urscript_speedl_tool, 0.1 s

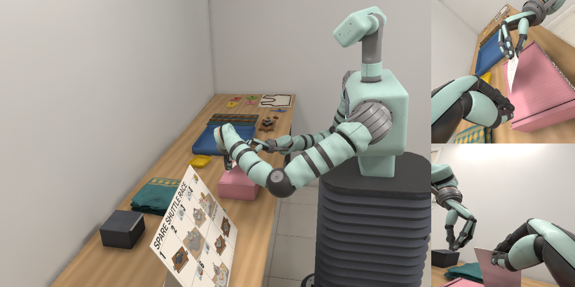R 81 671 1400, -71 40 -58, -63 -73 26, 0, tips 12 32 105, 17 41 105, 3 43 106. L 10 674 1297, 0 100 0, 7 0 -100, 0, tips 12 -35 103, 19 -42 105, 3 -41 105. Base. Camera 821, -3 40 92, 100 6 0

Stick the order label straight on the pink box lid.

speedl(in_tool([-0.019, -0.075, 0.000, 0.00, 0.00, 0.00]), a=5) # right
rq_move(255) # right
set_thumb([0.000, 0.000, 0.000]) # right
set_index([0.000, 0.000, 0.000]) # right
set_middle([0.000, 0.000, 0.000]) # right
speedl(in_tool([0.042, -0.219, 0.050, 0.00, 0.00, 0.00]), a=5) # left
rq_move(255) # left
set_thumb([0.000, 0.000, 0.000]) # left
set_index([0.000, 0.000, 0.000]) # left
set_middle([0.000, 0.000, 0.000]) # left
set_base([0.000, 0.000, 0.00])
